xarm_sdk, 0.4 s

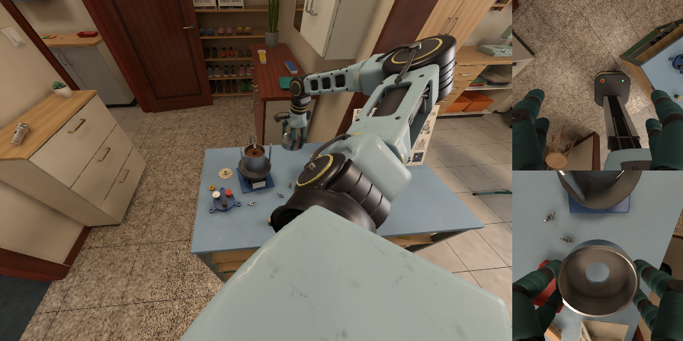R 283 -628 220, 0 1 -100, 74 -67 0, 74, tips 19 -45 131, 19 45 132, -19 46 131, -19 -45 132. L 441 181 560, 0 0 -100, 0 -100 0, 112, tips 19 66 131, 19 -66 131, -19 -66 131, -19 66 131. Base. Head -57 50. Camera 95 -67 697, 35 -54 -77, -83 -55 0
right.set_servo_cartesian([283.0, -627.8, 220.2, -179.8, -0.5, 47.9])
right.set_gripper_position(566)
right.move_thumb(19.2, -45.1, 130.8)
right.move_index(18.6, 45.5, 131.5)
right.move_middle(-18.6, 45.5, 131.2)
right.move_ring(-18.6, -45.5, 131.5)
left.set_servo_cartesian([440.5, 181.4, 560.1, -180.0, 0.1, 0.0])
left.set_gripper_position(850)
left.move_thumb(18.6, 66.1, 131.0)
left.move_index(18.6, -66.1, 131.0)
left.move_middle(-18.6, -66.1, 131.0)
left.move_ring(-18.6, 66.1, 131.0)
base.move(0.0, 0.0, 0.0)
head.move(-56.6, 49.8)

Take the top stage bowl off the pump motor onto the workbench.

right.set_servo_cartesian([261.3, -649.4, 97.2, -180.0, 0.1, 47.9])
right.set_gripper_position(453)
right.move_thumb(18.8, -23.5, 129.0)
right.move_index(18.6, 11.9, 127.2)
right.move_middle(-18.6, 10.9, 125.9)
right.move_ring(-18.6, -12.6, 127.3)
left.set_servo_cartesian([440.2, 181.3, 560.3, -179.9, 0.1, 0.0])
base.move(0.0, -0.1, 0.0)
